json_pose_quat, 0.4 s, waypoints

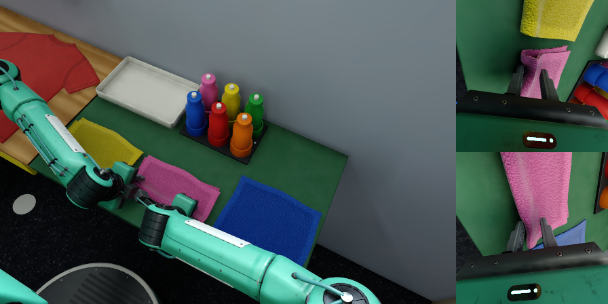R 453 -221 29, 49 2 -87, 87 -1 49, 28. L 456 -47 29, 50 -1 -86, 86 0 50, 28. Base. Camera 224 -421 841, 47 21 -86, 46 -89 4
{"right": {"position": [0.453, -0.221, 0.029], "rotation": [0.174, 0.687, 0.680, 0.188], "gripper": 0.028}, "left": {"position": [0.456, -0.047, 0.029], "rotation": [0.188, 0.683, 0.682, 0.182], "gripper": 0.028}, "base": [0.000, 0.000, 0.000]}

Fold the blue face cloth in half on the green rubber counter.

{"right": {"position": [0.450, -0.221, 0.031], "rotation": [0.168, 0.688, 0.682, 0.181]}, "left": {"position": [0.454, -0.047, 0.030], "rotation": [0.180, 0.685, 0.683, 0.179]}}
